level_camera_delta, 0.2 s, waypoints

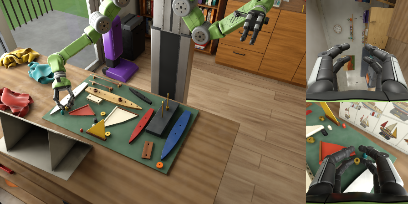R -439 887 896, 25 58 -78, -95 -1 -31, 8, tips 18 -12 146, 18 12 147, -18 13 148, -18 -14 147. L 360 440 831, -45 8 -89, 4 100 8, 35, tips 18 26 147, 18 -25 146, -18 -25 146, -18 25 146. Base. Camera 935, 1 69 72, 100 -1 0

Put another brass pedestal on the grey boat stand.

R514479498501497500499t500500500i500500500m500495498r500505499 L500500500500500500499t500500500i500500500m500500500r500500500 B500500500
